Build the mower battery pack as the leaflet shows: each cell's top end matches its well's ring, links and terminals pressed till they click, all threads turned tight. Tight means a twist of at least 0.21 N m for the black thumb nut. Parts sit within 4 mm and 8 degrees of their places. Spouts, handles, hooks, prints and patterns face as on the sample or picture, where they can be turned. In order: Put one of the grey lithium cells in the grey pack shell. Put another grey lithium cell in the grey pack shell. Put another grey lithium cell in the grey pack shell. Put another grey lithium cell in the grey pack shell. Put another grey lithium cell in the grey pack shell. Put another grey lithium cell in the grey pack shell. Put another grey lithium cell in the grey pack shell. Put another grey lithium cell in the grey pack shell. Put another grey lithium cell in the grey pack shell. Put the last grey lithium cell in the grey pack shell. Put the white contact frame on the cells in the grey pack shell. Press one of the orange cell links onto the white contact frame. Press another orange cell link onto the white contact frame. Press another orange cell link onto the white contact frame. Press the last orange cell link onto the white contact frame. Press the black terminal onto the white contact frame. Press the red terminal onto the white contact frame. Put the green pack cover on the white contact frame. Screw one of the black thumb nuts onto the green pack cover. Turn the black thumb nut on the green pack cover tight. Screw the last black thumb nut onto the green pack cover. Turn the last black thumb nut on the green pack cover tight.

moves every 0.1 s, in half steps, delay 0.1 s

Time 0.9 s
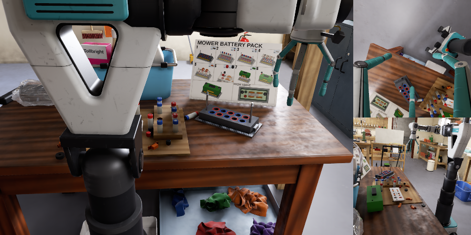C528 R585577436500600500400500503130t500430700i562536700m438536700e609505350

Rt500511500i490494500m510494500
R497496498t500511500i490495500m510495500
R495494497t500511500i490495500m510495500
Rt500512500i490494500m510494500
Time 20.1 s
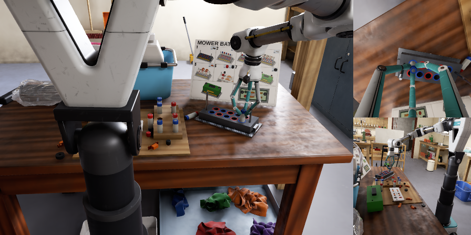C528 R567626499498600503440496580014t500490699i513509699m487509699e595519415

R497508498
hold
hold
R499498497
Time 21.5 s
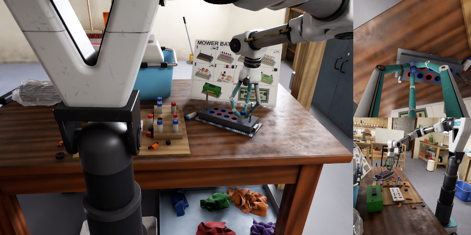C528 R567627499498600503440496580021t500487699i516510699m484511700e594520415

Rt500493500i503501500
Ri500499500m500499500
R497494498
R497480498
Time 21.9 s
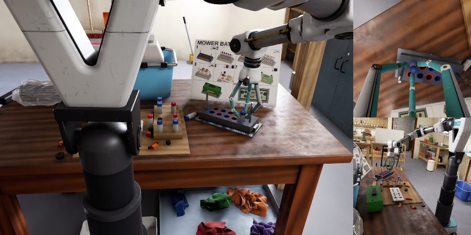C528 R567627499498600503440496580031t500479699i519512699m480512700e594520415

R494466499
R476450497500502500500
R449446496
R410458496498502499500
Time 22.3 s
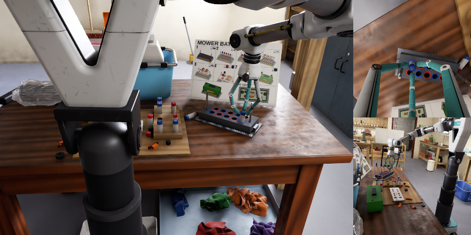C528 R565622499498600503440496580030t500479699i518511699m481511700e595518414

R375474496498502499500e473508538
R351490496497502498500e460514553
R343498495e451520559
R339500493497504498500e443528562
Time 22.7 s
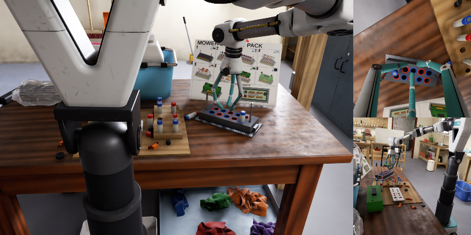C528 R546619499499600502441497581030t500479699i518511699m481511700e592519419

R341500494e437528563
R338500495498504499500e430530563
R343502495e425528565
R352502494498504499500
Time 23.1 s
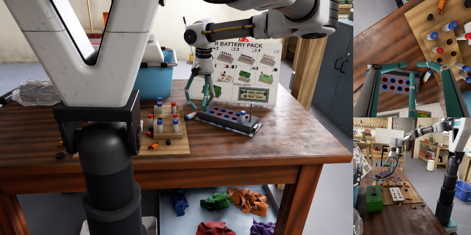C528 R521619498500600501443499582030t500479699i518511699m481511700e582523430

R369506495
R403512496
R438518496
R470516496
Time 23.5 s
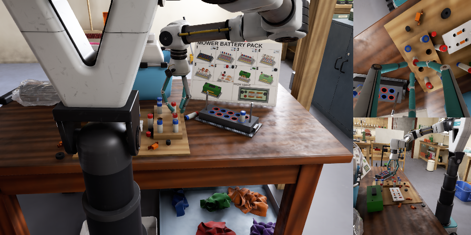C528 R501621498500600500444500583030t500479699i518511699m481511700e570528439

hold
hold
hold
hold
hold
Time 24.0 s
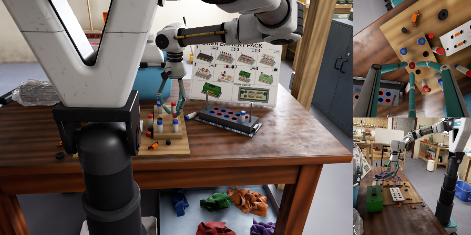C528 R499623498500600500444500583030t500479699i518511699m481511700e567529440

hold
R498508499
R499520497
R498528496
R498528496
R497520498
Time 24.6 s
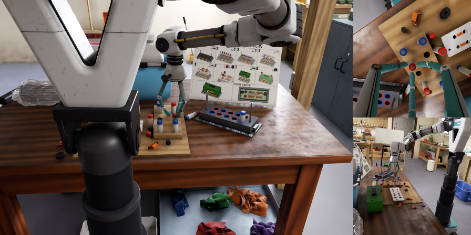C528 R499626497500600500444500583030t500479699i518511699m481511700e567531439

hold
hold
hold
hold
Rt500502500i498498500m502498500
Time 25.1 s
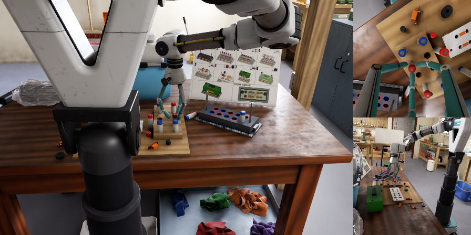C528 R499628497500600500444500583030t500479699i518511699m481511700e566532439

Rt500504500i496497500m504497500
Rt500504500m504497500
Rt500504500i496498500m504498500
Rt500504500i496498500m504498500
Rt500504500i496498500m505498500
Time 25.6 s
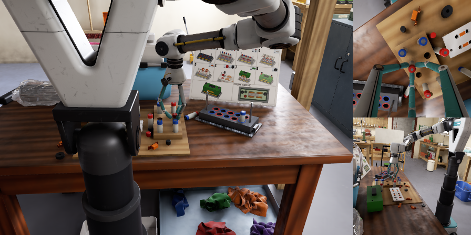C528 R499628497500600500444500583019t500484699i514508699m486508700e566532439

Rt500501500i498499499m502499499
Rt500507497i489494495m511494495
Rt500515494i480488491m520488491
Rt500520492i474485488m526485488
Ri475486489
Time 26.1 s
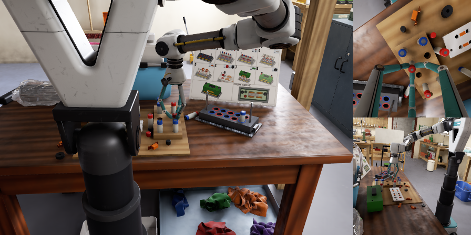C528 R499628497500600500444500583015t500486698i512507699m488507699e566532439

hold
hold
R498482499t500517494
R500466500
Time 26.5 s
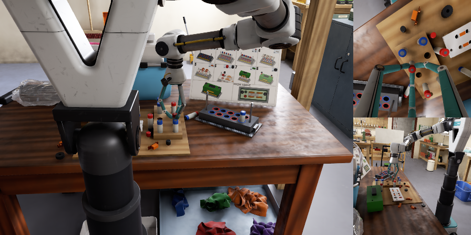C528 R499628497500600500444500583015t500487698i512507699m488507699e566532439

R507448500
R521444501e524466498
R555452505498508499500
R593466511498516499500
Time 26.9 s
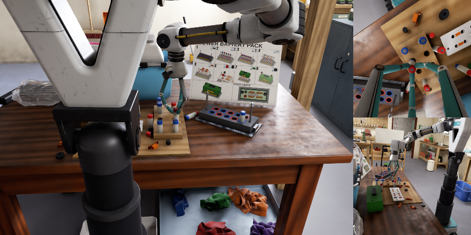C528 R500621498500600501444500583015t500487698i512507699m488507699e568529439

R624478515498522499500
R641484516500524500500
R649486516500526500500
R650488517500526500500e560472449
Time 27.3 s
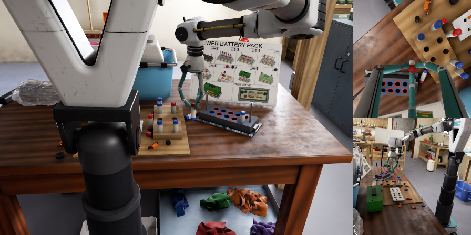C528 R520618500500600500454500589015t500487698i512507699m488507699e577525434

R650488517500526500500e553472453
R646488516501526498500e546474457
R635490515501524498500e536478466
R620494513501522498500e528484472
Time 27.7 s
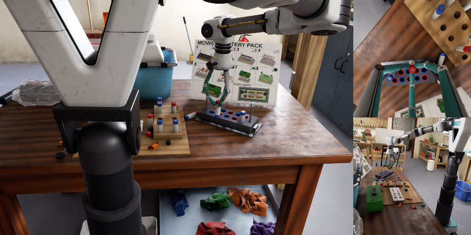C528 R544616503500600500468500595015t500487698i512507699m488507699e586520426

R587504510501516498500e516496481
R555514505
R525514501
hold
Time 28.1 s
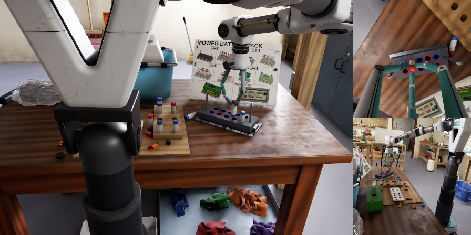C528 R559618505500600500476500597015t500487698i512507699m488507699e590519422

hold
Ri475487489m526484488
hold
hold
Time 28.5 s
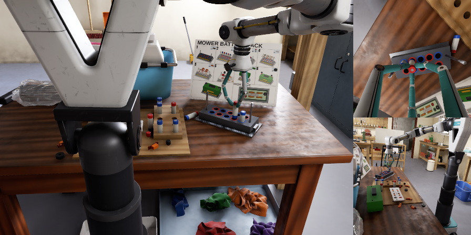C528 R560619505500600500476500597015t500487698i512507699m488507699e590519422

hold
R497498498502500501500
R495502497504500500500
R494506494507500500500
R496508495
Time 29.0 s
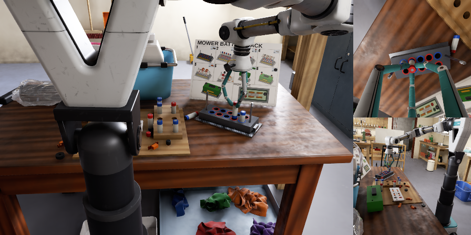C528 R559619505500600501476499597015t500487698i512507699m488507699e590519421

R498510496
R499510497
R497512498
R497510498
